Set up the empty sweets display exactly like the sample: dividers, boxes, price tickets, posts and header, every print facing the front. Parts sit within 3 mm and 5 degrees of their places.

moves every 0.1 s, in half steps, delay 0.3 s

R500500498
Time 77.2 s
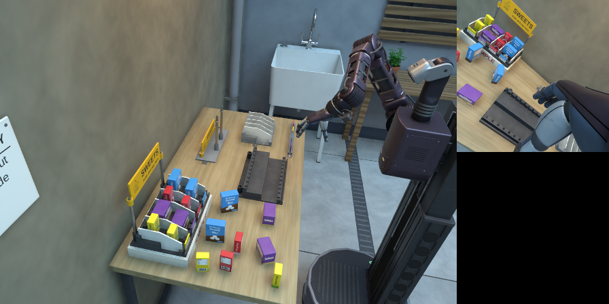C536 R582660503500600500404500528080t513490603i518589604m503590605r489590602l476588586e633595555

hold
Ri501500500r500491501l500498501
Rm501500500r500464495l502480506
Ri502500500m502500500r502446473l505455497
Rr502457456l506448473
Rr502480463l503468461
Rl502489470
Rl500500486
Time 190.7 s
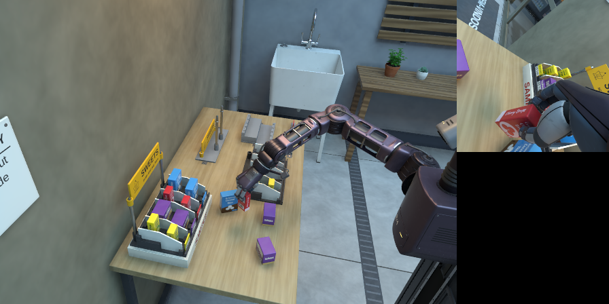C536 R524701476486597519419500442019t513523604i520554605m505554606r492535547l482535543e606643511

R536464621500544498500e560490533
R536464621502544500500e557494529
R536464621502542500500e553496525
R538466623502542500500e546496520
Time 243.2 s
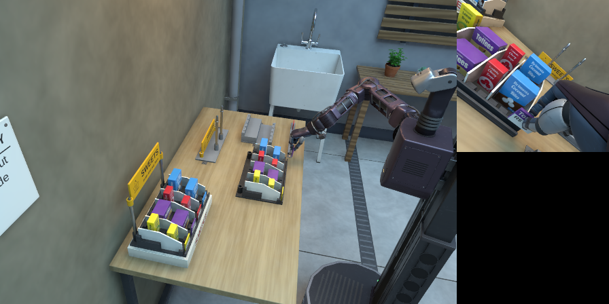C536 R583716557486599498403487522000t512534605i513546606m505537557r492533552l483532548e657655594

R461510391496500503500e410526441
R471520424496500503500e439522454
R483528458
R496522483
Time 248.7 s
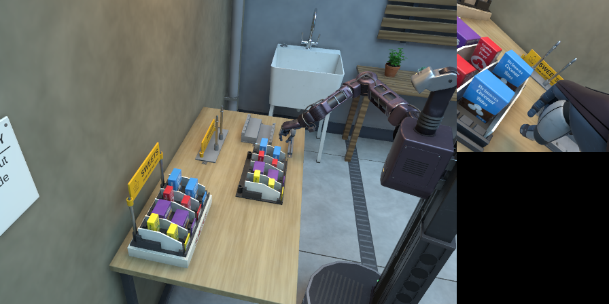C536 R577712583486599504404486524006t513526604i513553605m506537562r491533555l482533550e666647596

R545514630502498498500e534524506
R549514629502498496500
R551514627
R554516619500498498500
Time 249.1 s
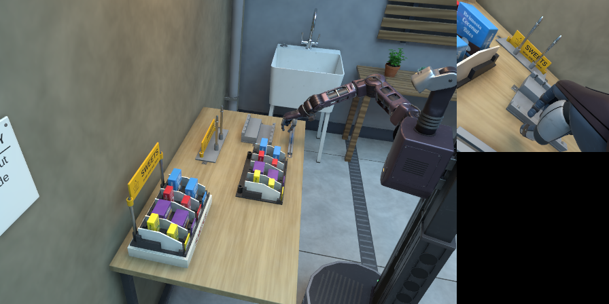C536 R584715610488599503404487524006t513526604i513553605m506537562r491533555l482533550e675652598

R555518609500498498500
R546520588
R531526558
R515522528
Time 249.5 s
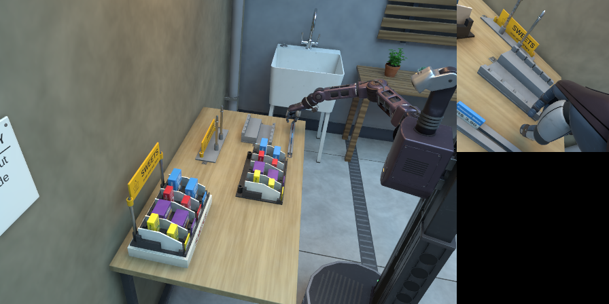C536 R595719635489599502403489523006t513526604i513553605m506537562r491533555l482533550e677659598

R505512509
R502502500
hold
hold
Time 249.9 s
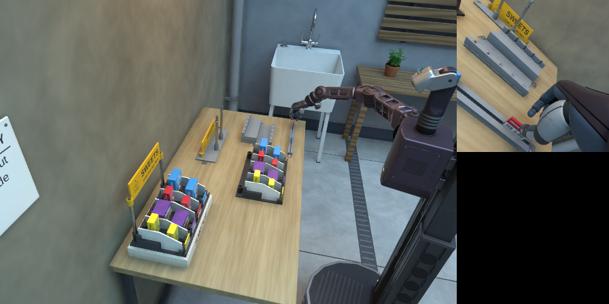C536 R601723647490599502403489522006t513526604i513553605m506537562r491533555l482533550e674664597

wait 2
R500496496
R500494496
hold
R500498496
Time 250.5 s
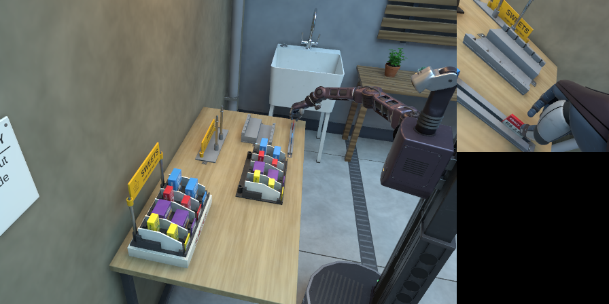C536 R601724647490599503403489522006t513526604i513553605m506537562r491533555l482533550e674664598

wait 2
R500512498t500505500i500496500
R500526498
R500532496500498500500t500505500i501496500
R500528496t500505500i501495500
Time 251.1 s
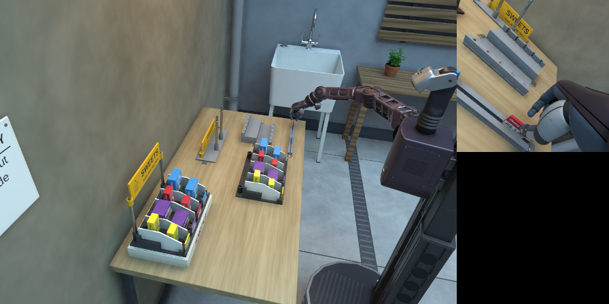C536 R601723647490599503403489522006t513526604i513553605m506537562r491533555l482533550e674665597

R502516496t500504500
Rt500505500i500495500
Rt500502499i500498499
Rt501506497i501493497m500500498r500501499l500500499
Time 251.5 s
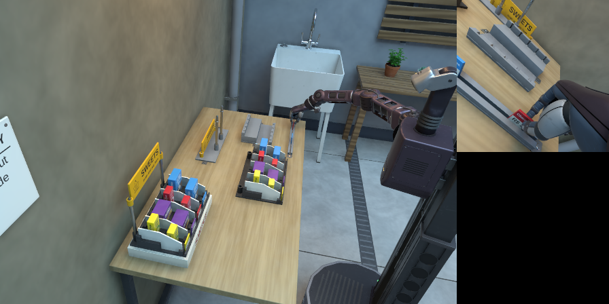C536 R601730646490599502403490521000t513532605i514548606m506537562r491533555l482533550e672668597

Rt501507497i502492497m500500497r500500497l500500498
Rt501508497
Rm500500497r500500498l501500498
Rm500500497r500500498l501500498
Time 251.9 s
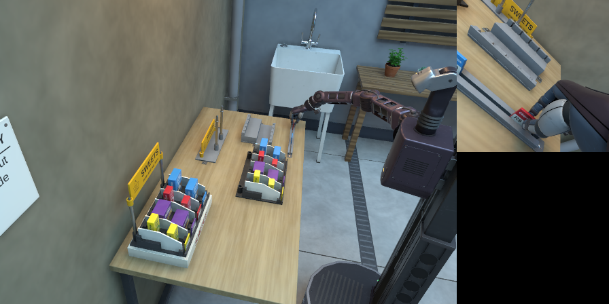C536 R601730646490599503403490521000t513533604i514546605m506537561r491534555l482533550e672668597

Rr500500498
Rl501499500
hold
hold
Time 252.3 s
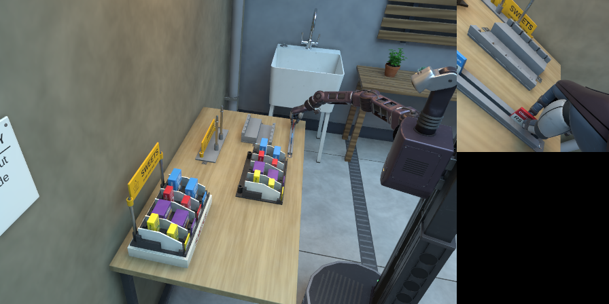C536 R601730646490599503403490521000t513534604i515546606m506537557r492533552l482533547e672668597

Rl501500501
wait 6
R500474496
R499448492e513464508
R497422473498500500500
R495416445498500502500
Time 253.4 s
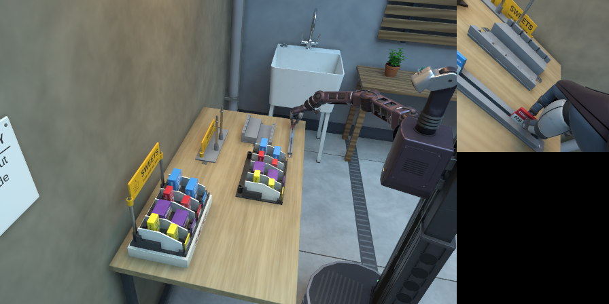C536 R601729646490599503403490521000t513534604i515546606m506537557r492533551l483532548e673667597

R489440406498500502500
R485474373498500502500
R479498356496500502500
R476504352494500503500
